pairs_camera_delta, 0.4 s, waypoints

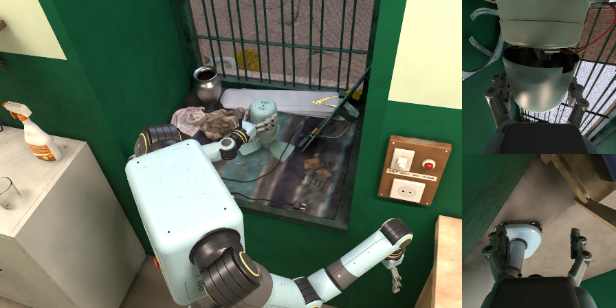R 474 377 1352, 8 69 72, 42 63 -65, 104. L 130 -166 1702, 62 -64 45, -77 -40 49, 98. Camera 1342, -12 -67 -73

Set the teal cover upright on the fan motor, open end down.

R: position x=+0 y=+0 z=+0 | L: position x=+5 y=+21 z=+22 rotation rx=-0.1 ry=+0.1 rz=-0.1 grip=-13
